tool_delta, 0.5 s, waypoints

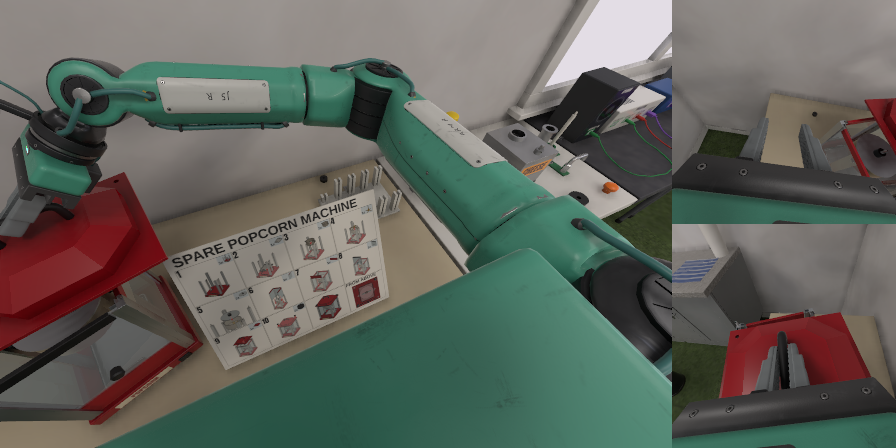R -422 281 206, -65 54 -53, -63 0 77, 12. L -721 227 -49, -33 58 75, 91 0 41, 40. Base. Head -24 54. Camera 676, 0 81 59, 100 0 0

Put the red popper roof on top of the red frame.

R531483561504500497488 L499499500 B500500500
